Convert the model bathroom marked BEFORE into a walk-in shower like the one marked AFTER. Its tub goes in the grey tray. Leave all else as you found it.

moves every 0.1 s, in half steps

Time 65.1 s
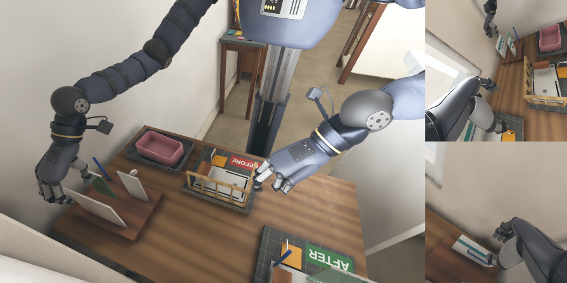C547 R407610312497600494463494407038t515521624i521574625m504574625r487574622l472576610e450566409 L531598309500600500597500523075t515498624i524408625m507409626r490459566l479461559e628517315

R493530496512500495500
R494522498507500498500
R498512499502500499500
hold
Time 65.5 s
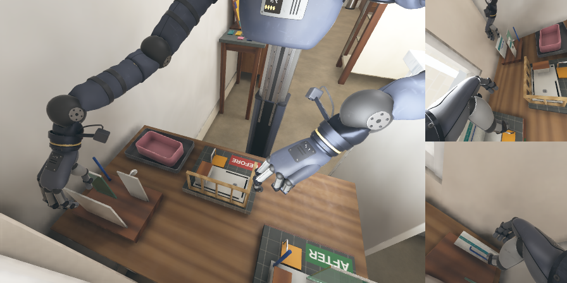C547 R406616312500600500463500407038t515520624i521573625m504573625r487574622l472576610e451562404 L531598309500600500597500523075t515498624i524408625m507409626r490459566l479461559e628517315

hold
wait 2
R498512499500502500500t500505500i500495500m500495500r500495500l500496500
R496528501
R498538501i500495500m500495500r500495500
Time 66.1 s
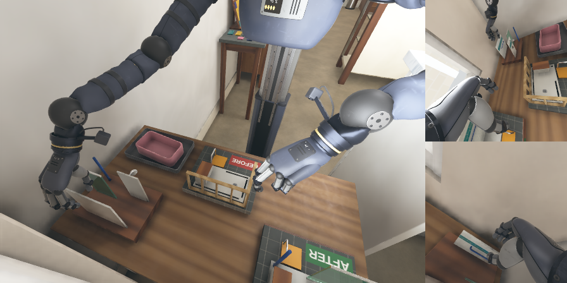C547 R405618312500600500463500407031t515524624i521570625m504570625r487571622l472573610e451562404 L531598309500600500597500523075t515498624i524408625m507409626r490459566l479461559e628517315

R498540499t500504500i500495500m500495500r500495500l500495500
R500536500499500502500t500504500i500495500m500495500r500495500l500495500
R500530500t500504500i500495500m500495500r500495500l501495500
R499524502t500504500i500495500m500495500r500495500l501494500
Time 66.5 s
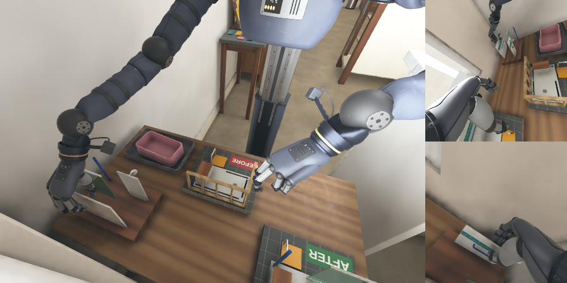C547 R405626312500600500463500407021t515528624i521564625m504564625r487565622l472568610e453561401 L531598309500600500597500523075t515498624i524408625m507409626r490459566l479461559e628517315

R500518500t500504500i500495500m500495500r500495500l500494500
R500512500t500504500i500495500m500495500r500495500l500494500
Rt500504500i500495500m500495500r500495500l500494500
Rt500505500i500495500m500495500r500495500l500494500
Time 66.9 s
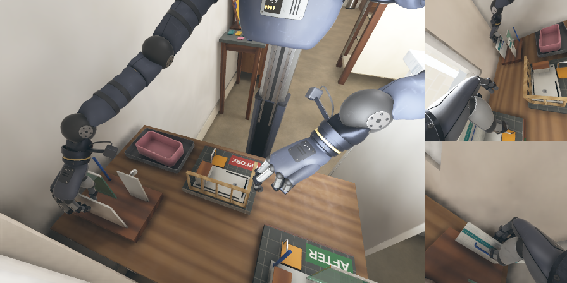C547 R405629312500600500463500407012t515532624i521559625m504559625r487560622l472562610e454561400 L531598309500600500597500523075t515498624i524408625m507409626r490459566l479461559e628517315

Rt500505500i500495500m500495500r500494500l500494500
Rt500505500i500494500m500495500r500494500l500494499
Rt500505500i500495500m500495500
Rt500503499i500498499m500499499r500495500l500495500
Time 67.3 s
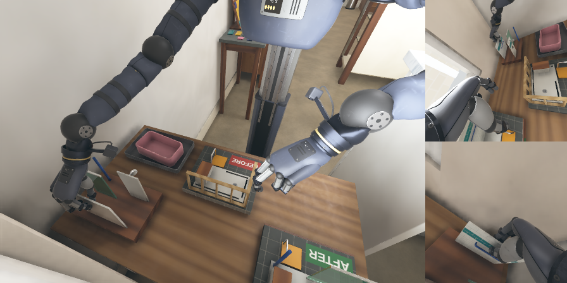C547 R405629312500600500463500407003t515536625i521554626m504554626r487553622l472554609e454561400 L531598309500600500597500523075t515498624i524408625m507409626r490459566l479461559e628517315

Rt501509497i500497498m500499499r500498499
Rt501515494i500495497m500498498r500497499
Rt501516494r501497499l501499499
Rt501516494i499493497m500496498r501497499l501498499
R500496500i499493498r501496498
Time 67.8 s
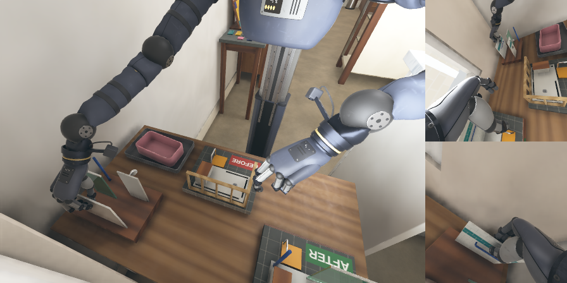C547 R405629312499600500463500407001t515537624i521552625m504553625r487552623l472552609e454561400 L531598309500600500597500523075t515498624i524408625m507409626r490459566l479461559e628517315

R500480500t501515495
R500462500i500494498m501497499
R504448499r500497499
R514444495
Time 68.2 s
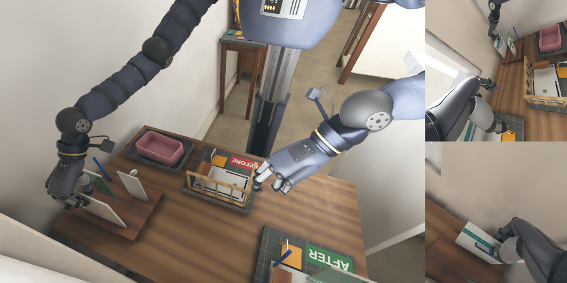C547 R405622312499600500463500407001t516537624i521552625m504552625r487551622l472551609e452562403 L531598309500600500597500523075t515498624i524408625m507409626r490459566l479461559e628517315

R539442486
R568444479i499491497
R591452479500498500500
R598458483498496499500
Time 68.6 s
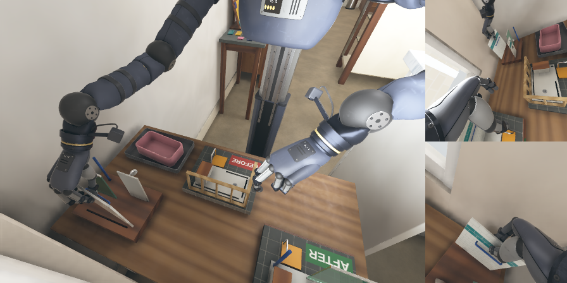C547 R418611308499600500463500407000t516538624i522554626m504552625r487550622l473550609e454567406 L531598309500600500597500523075t515498624i524408625m507409626r490459566l479461559e628517315

R601464494
R601468502
R603470511501498498500
R603470517500496500500
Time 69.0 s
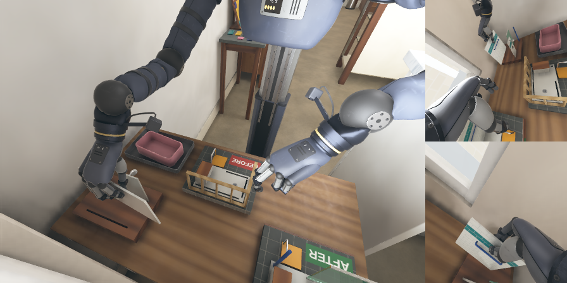C547 R440604308500600499464499407000t516538624i522553626m504552625r487550622l473550609e460574409 L531598309500600500597500523075t515498624i524408625m507409626r490459566l479461559e628517315

R601472525500496500500
R599474531
R597474539501498498500e519524524
R594476544500498500500e499514527
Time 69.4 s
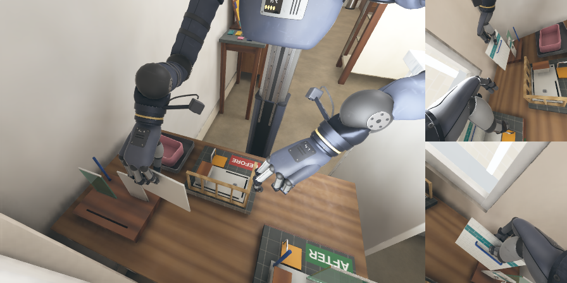C547 R461598315500600498466498406000t516538624i522553626m504552625r487550622l473550609e466580413 L531598309500600500597500523075t515498624i524408625m507409626r490459566l479461559e628517315

R590478551500496500500e499512529
R589482555e512518526
R588484559
R588490559500498500500
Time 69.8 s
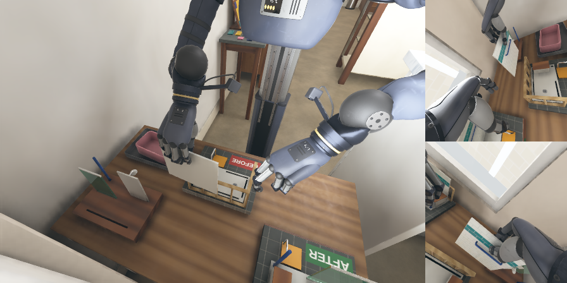C547 R480594326499600498468498405000t516538624i522553626m504552625r487550622l473550609e468584419 L531598309500600500597500523075t515498624i524408625m507409626r490459566l479461559e628517315

R585500554500496500500 L502498501
R576518547
R555542527500496500500
R531560506
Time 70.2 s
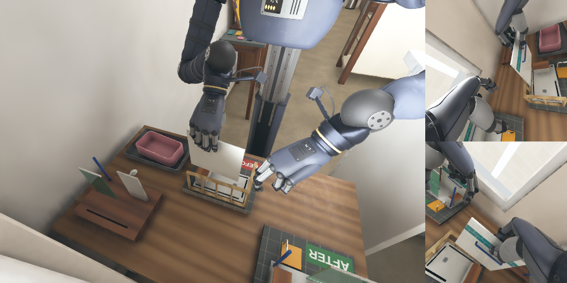C547 R496598336499600497470497405000t516538624i522553626m504552625r487550622l473550609e474589426 L531598309500600500597500523075t515498624i524408625m507409626r490459566l479461559e628517315

R513556497
R503540497t499515495i499491496r501497499
R500520500
hold
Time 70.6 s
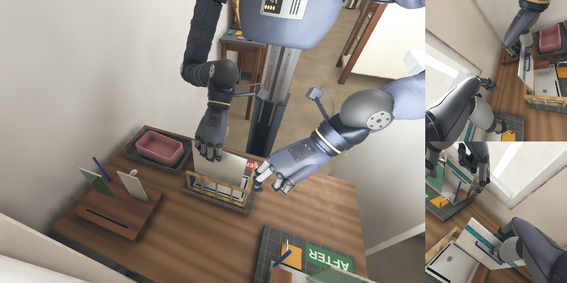C547 R497607335499600497470497405000t516538624i522553626m504552625r487550622l473550609e476590429 L531598309500600500597500523075t515498624i524408625m507409626r490459566l479461559e628517315

hold
hold
R500500500
hold
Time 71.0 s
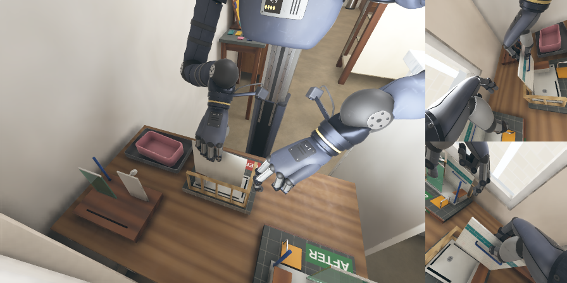C547 R497607336499600497470497405000t516538624i522554626m504552625r488550622l473550609e476590429 L531598309500600500597500523075t515498624i524408625m507409626r490459566l479461559e628517315

hold
hold
R498510493501494502500
R495524486501490504500
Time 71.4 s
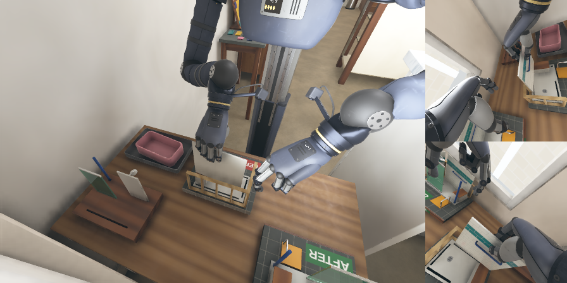C547 R497608335499600498472497404000t516538624i522554626m504552625r488550622l473550609e476590429 L531598309500600500597500523075t515498624i524408625m507409626r490459566l479461559e628517315

R495538486501492504500
R498546493499496502500
R500546500499498502500
R501536502
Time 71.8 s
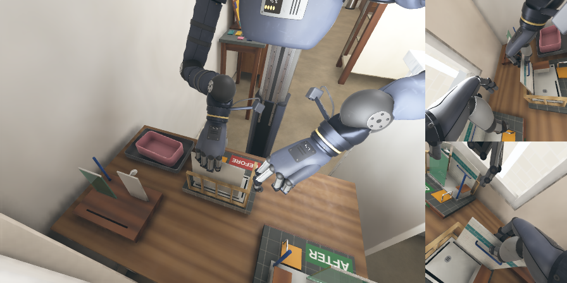C547 R496616333497600498476497403000t516538624i522554626m504552625r488550622l473550609e475591431 L531598309500600500597500523075t515498624i524408625m507409626r490459566l479461559e628517315

R501520502
R500506500
hold
hold
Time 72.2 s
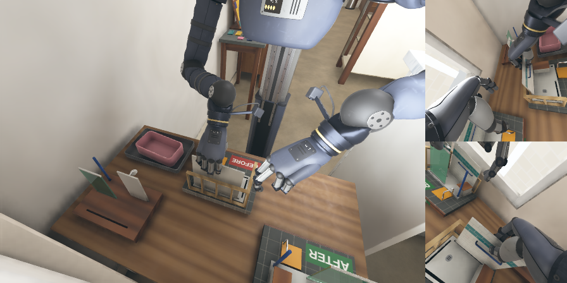C547 R497620333496600498476497403000t516538624i522554626m504552625r488550622l473550609e476591432 L531598309500600500597500523075t515498624i524408625m507409626r490459566l479461559e628517315

hold
hold
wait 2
R500500500
R502504501
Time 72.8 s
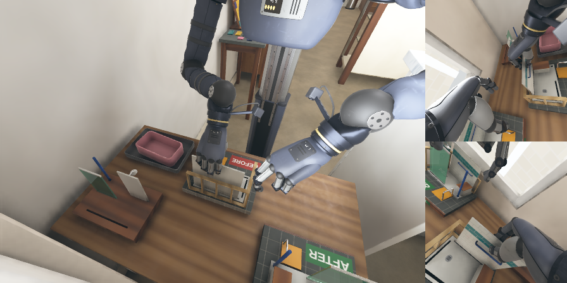C547 R497620333496600498476497403000t516538624i522554626m504552625r488550622l473550609e476591432 L531598309500600500597500523075t515498624i524408625m507409626r490459566l479461559e628517315

R502508501
R504506499
R507502498
R509500498
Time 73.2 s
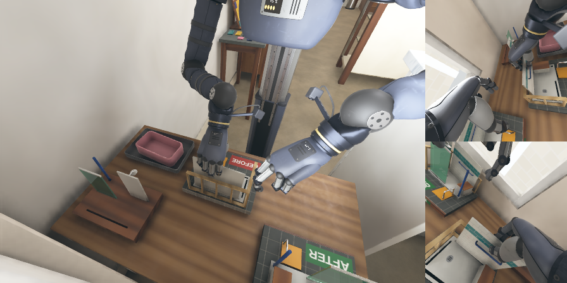C547 R497621333496600498476497403000t516538624i522554626m504552625r488550622l473550609e477591432 L531598309500600500597500523075t515498624i524408625m507409626r490459566l479461559e628517315

R507500498
R504504499501500498500
R498506501499500498500
R495508505497500495500
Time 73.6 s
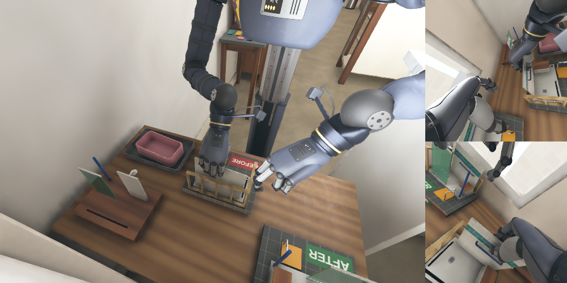C547 R498622333497600497476497403000t516538625i522554626m504552625r488550622l473550609e477591432 L531598309500600500597500523075t515498624i524408625m507409626r490459566l479461559e628517315

R492508506497500495500
R492508506497500495500
R494506507497500497500e486498513
R497506505496500499500e488498513
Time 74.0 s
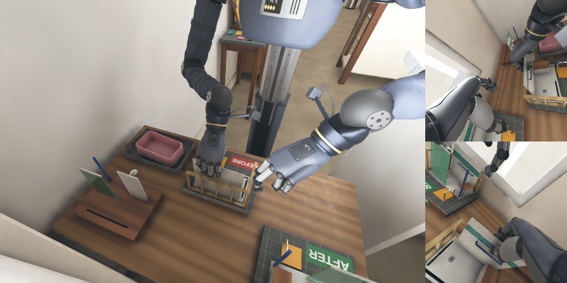C547 R497624333500600496476496403000t516538625i522554626m504552625r488550622l473550609e475591435 L531598309500600500597500523075t515498624i524408625m507409626r490459566l479461559e628517315

R497504503496500499500i499490496m500498499e495500511
R497502503
hold
hold
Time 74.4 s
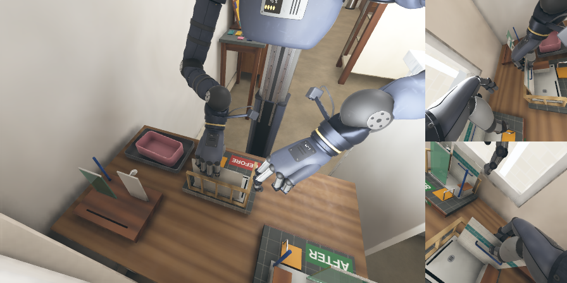C547 R496625334501600494476494403000t516538625i522554626m504552625r488550622l473550609e475591436 L531598309500600500597500523075t515498624i524408625m507409626r490459566l479461559e628517315

hold
R502500501t499507498i499495498m500499500r500499499
Rt500501500i500499500m500499500r500499500
Rt500499500i500502500m500502500r500502500l500502500
R500496500t500498500i500503500m500503500r500503500l500503500
R500476500t500497500i500504500m500505500r500504500l500505500
R500452500t500492500i500509500m500509500r501507499l499511500
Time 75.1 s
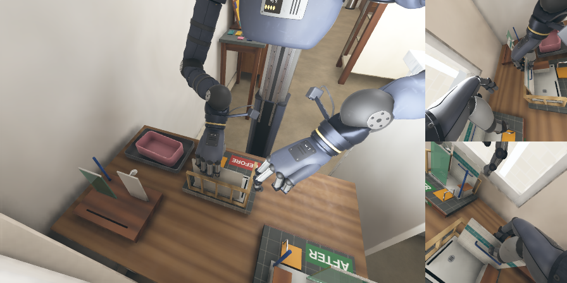C547 R496623334501600494476494403006t516535625i521557626m504555625r487552622l473552609e475591436 L531598309500600500597500523075t515498624i524408625m507409626r490459566l479461559e628517315

R500440500t499485499i500515499m500512499r500516500l499518501
R494438498i500515500m500516500r500520500l499516501
R474442497502504501500
R448450494504508501500l501508499
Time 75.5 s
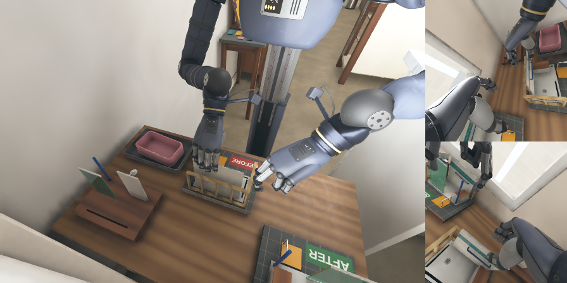C547 R494610334501600494475494403036t515521624i522572626m504571625r488572622l472570610e473590432 L531598309500600500597500523075t515498624i524408625m507409626r490459566l479461559e628517315

R422462491506510502500
R406472489506510500500
R397486489504508499500
R395494490504508501500
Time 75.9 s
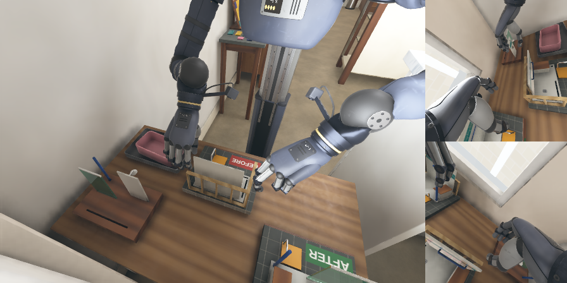C547 R476604332500600498468498405039t515520624i522573626m504573625r488574622l473575609e465586429 L531598309500600500597500523075t515498624i524408625m507409626r490459566l479461559e628517315

R395502490
R395508488502504501500
R397516489502504501500
R399522490502504501500
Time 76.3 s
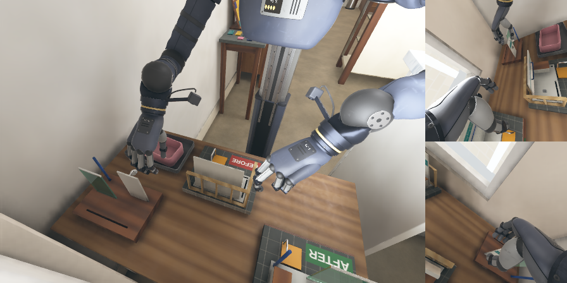C547 R456605330500600500465500406039t515520624i522573626m504573625r488574622l473576609e457581429 L531598309500600500597500523075t515498624i524408625m507409626r490459566l479461559e628517315

R404530489
R416536490500502500500
R441536495
R468530497
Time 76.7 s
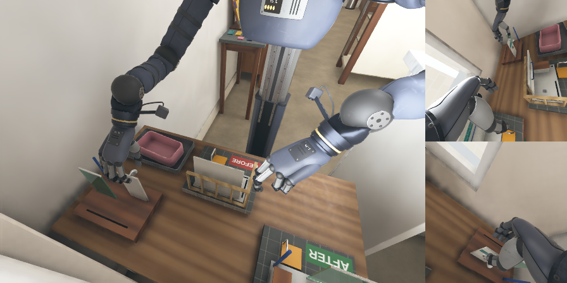C547 R437612327500600501463501407039t515520624i522573626m504573625r488574622l473576609e453578428 L531598309500600500597500523075t515498624i524408625m507409626r490459566l479461559e628517315

R488516499
hold
hold
hold
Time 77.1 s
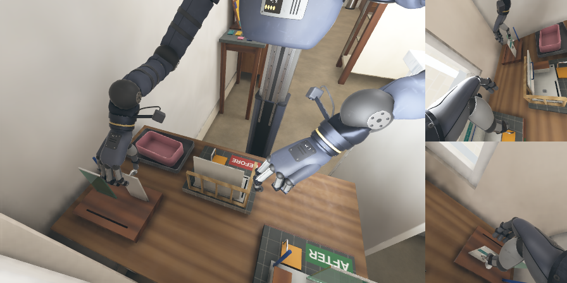C547 R434615327500600500463500407039t515520624i522573626m504573625r488574622l473576609e453578428 L531598309500600500597500523075t515498624i524408625m507409626r490459566l479461559e628517315

hold
R502514501499502502500t500504501i499494500m500495500r500496500l500495500
R501528502i499493500r500495500l500494500
R501538502t500505501i500493500m500495500r500495500
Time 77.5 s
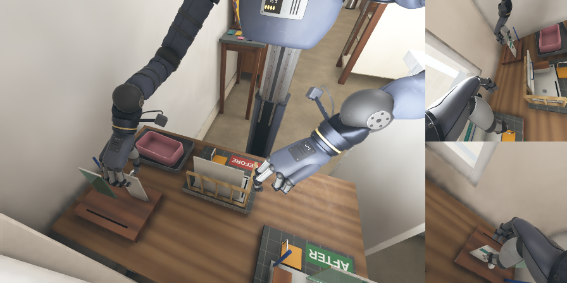C547 R434619327499600500463500407031t515523625i521568626m504569625r488570622l473571609e454579429 L531598309500600500597500523075t515498624i524408625m507409626r490459566l479461559e628517315

R499538502t500505500i500493500m500495500r500495500l500495500
R500534500t500506500i500493500m500495500r500495500l500495500
R499526502t500506500i500493500m500495500r500495500
R500522500t500506500i500493500m500494500r500495500l500496500
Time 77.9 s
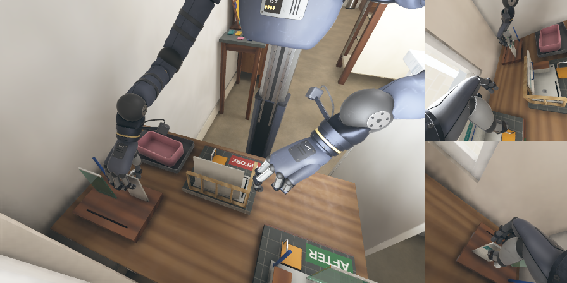C547 R434626327499600500463500407018t515529625i521560626m504564626r488565622l473566609e456580429 L531598309500600500597500523075t515498624i524408625m507409626r490459566l479461559e628517315

R500518500t500506500i500493500m500495500r500495500l500496500
R500510500t500506500i500493500m500494500r500495500l500496500
Rt500506499i500493499m500494499r500495500l500496500
Rt500506500m500494500r500495500l500496500
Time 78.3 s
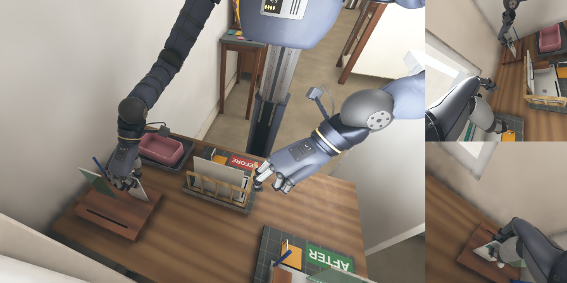C547 R434628327499600500463500407004t515535625i521553626m504556625r488558622l473561609e456580429 L531598309500600500597500523075t515498624i524408625m507409626r490459566l479461559e628517315

Rt500501500m500495500r500495500l500496500
Rm500495500r500494500l500496500
Rt500506498i500496498m500500499r500491500l500491500
R500498500t501512496i499493498m500500499l500491500
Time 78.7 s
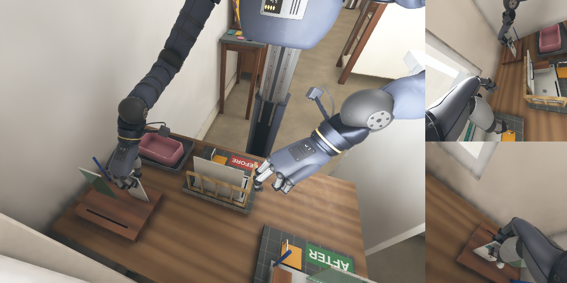C547 R434628327499600500463500407002t515535625i521552626m504553625r487551623l472554609e456580429 L531598309500600500597500523075t515498624i524408625m507409626r490459566l479461559e628517315

R500480500t501518494i499492497m500499498r500496499
R502460501i499491497m500498499r501496498e485490502
R505446503500496500500r501495498l500499500
R512442507500490500500r501496498
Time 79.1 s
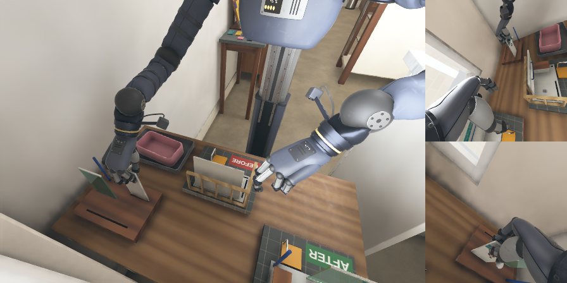C547 R435619328499600500465500406001t515537625i521552626m504552624r487550622l472550609e454579430 L531598309500600500597500523075t515498624i524408625m507409626r490459566l479461559e628517315

R533442517500478500500l500499500
R552448529500468500500i499490496
R569456537500462500500
R576462541499462502500
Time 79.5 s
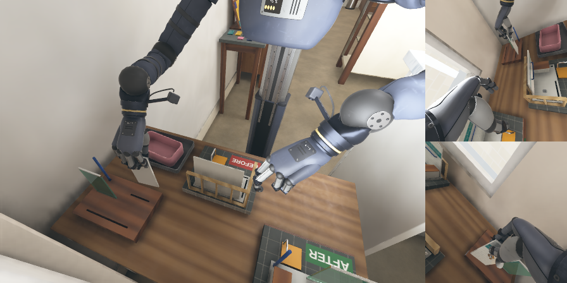C547 R447609334498600499487499401000t516537625i521552626m504552624r487550622l472549609e450577435 L531598309500600500597500523075t515498624i524408625m507409626r490459566l479461559e628517315

R587470546499462502500
R595474548499460502500
R599478547500460500500
R602482546500462500500
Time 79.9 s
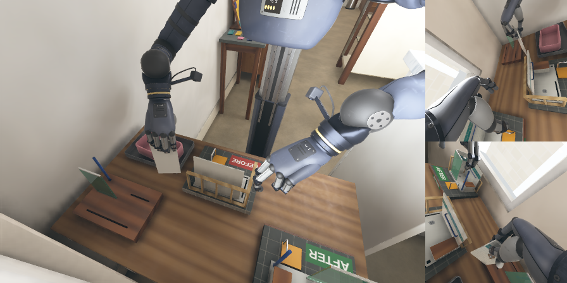C547 R464604343497600498512498401000t516537625i521552626m504552624r487550622l472549609e448577443 L531598309500600500597500523075t515498624i524408625m507409626r490459566l479461559e628517315

R603488542500462500500
R604492538499460502500
R601496531499460502500
R599498526500462500500
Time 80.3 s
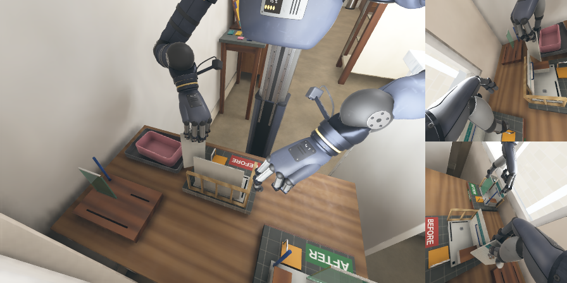C547 R488602352496600496543498410000t516537625i521552626m504552624r487550622l472549609e450578445 L531598309500600500597500523075t515498624i524408625m507409626r490459566l479461559e628517315

R592500521500462500500
R585502515499462502500
R579504507498462501500
R574506501498462499500
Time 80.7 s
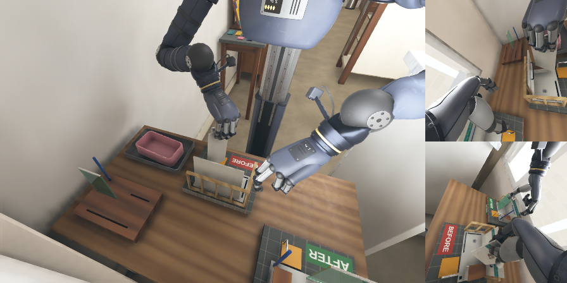C547 R506603354496600494567498425000t516537625i521552626m504552624r487550622l472549609e453580440 L531598309500600500597500523075t515498624i524408625m507409626r490459566l479461559e628517315

R568508495498460499500
R561510489498460499500
R552514483498462499500
R546516477498462501500
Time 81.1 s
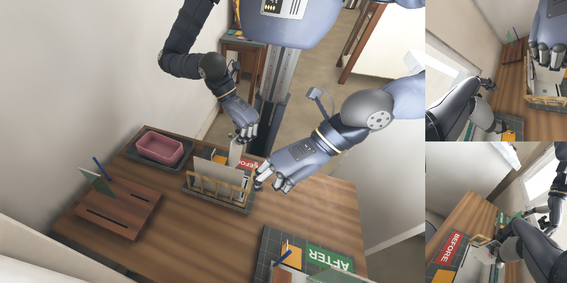C547 R519606352498600492585497448000t516537625i521552626m504552624r487550622l472549609e456580430 L531598309500600500597500523075t515498624i524408625m507409626r490459566l479461559e628517315

R538520473498462501500
R531526469498464499500
R522536473498472499500
R512542478498480499500
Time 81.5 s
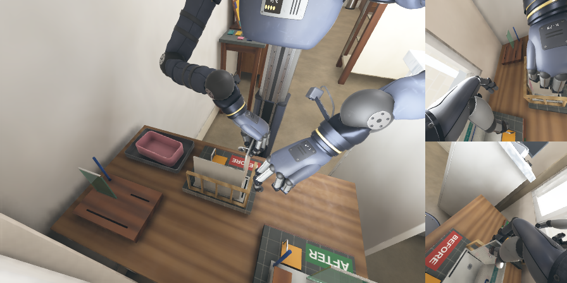C547 R525612346500600490595497469000t516537625i521552626m504552624r487550622l472549609e459580421 L531598309500600500597500523075t515498624i524408625m507409626r490459566l479461559e628517315

R505540491498490499500
R501534498
R499520502
hold
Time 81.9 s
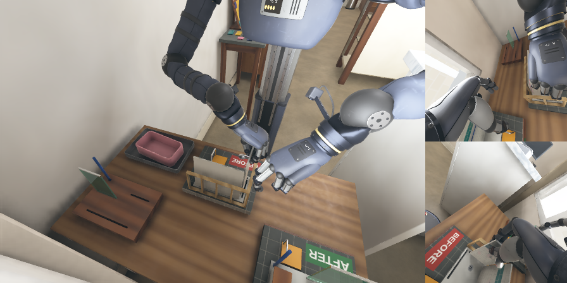C547 R525618345500600490596497472000t516537625i521552626m504552624r487550622l472549609e461581420 L531598309500600500597500523075t515498624i524408625m507409626r490459566l479461559e628517315

hold
hold
hold
Rt499515494
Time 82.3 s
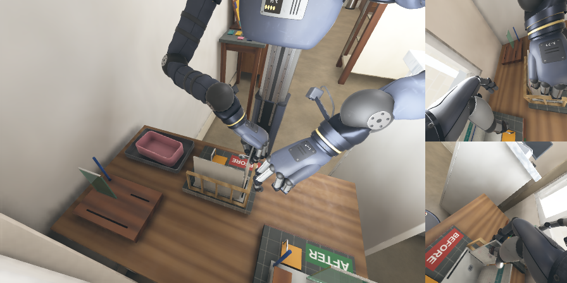C547 R525618345500599490596497472000t516537625i521552626m504552624r487550622l472549609e461581421 L531598309500600500597500523075t515498624i524408625m507409626r490459566l479461559e628517315

hold
hold
R501502498500498500500
R502504494
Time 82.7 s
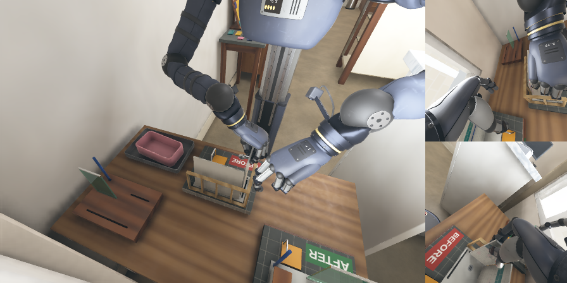C547 R525618345500600490596497472000t516537624i521552626m504552624r487550622l472549609e461581420 L531598309500600500597500523075t515498624i524408625m507409626r490459566l479461559e628517315

R504506493500498500500
R504508493502498499500
R503508497
R501508498500498500500
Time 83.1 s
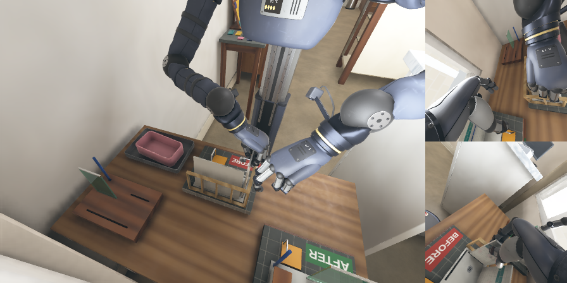C547 R526620343501600491596497473000t516537624i521552626m504552624r487550622l472549609e462581419 L531598309500600500597500523075t515498624i524408625m507409626r490459566l479461559e628517315

R499510502
R501508502
R501506504
R502502507
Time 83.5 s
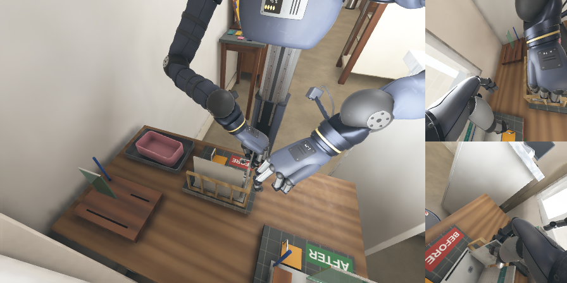C547 R526621344501600491597497474000t516537624i521552626m504552624r487550622l472549609e463581419 L531598309500600500597500523075t515498624i524408625m507409626r490459566l479461559e628517315

R504502509
R504502507
R501502502502500499500
R497504495504500499500
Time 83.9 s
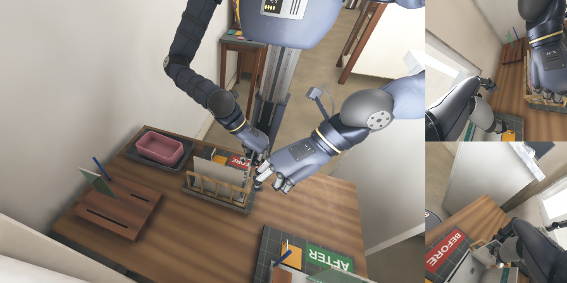C547 R526622345501600492597496474000t516537624i521552626m504552624r487550622l472549609e463581420 L531598309500600500597500523075t515498624i524408625m507409626r490459566l479461559e628517315

R496506491505500497500
R497506489505500497500
R497504489507500498500
R496504491
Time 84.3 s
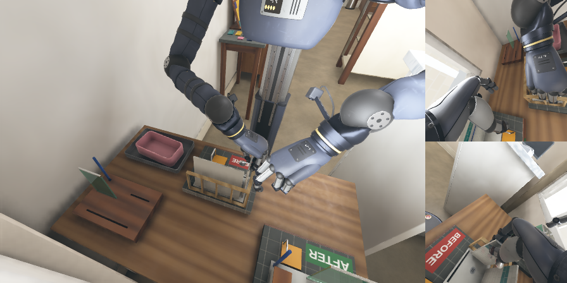C547 R526623343503600496596496474000t516537624i521552626m504552624r487550622l472549609e464581418 L531598309500600500597500523075t515498624i524408625m507409626r490459566l479461559e628517315

R498504493502500499500
R499504498
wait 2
Rt499511497i499492497r500498499
Rt500504499i500497499r500499500
Rt500499500i500501500m500501500r500501500l500501500
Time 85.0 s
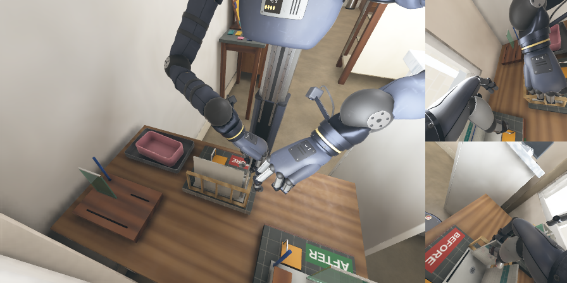C547 R525624342504600497596496474001t515536625i521552626m504552624r487550622l472549609e464581417 L531598309500600500597500523075t515498624i524408625m507409626r490459566l479461559e628517315

R500496500t500498500i500502500m500503500r500502500l500503500
R500476500t500497499i500504500m500504500r500504500l500504500
R498452499t500496499i500505500m500505500r500505500l499505500
R496436499502504501500t500489500i500515500m500512501r500514500l499520500
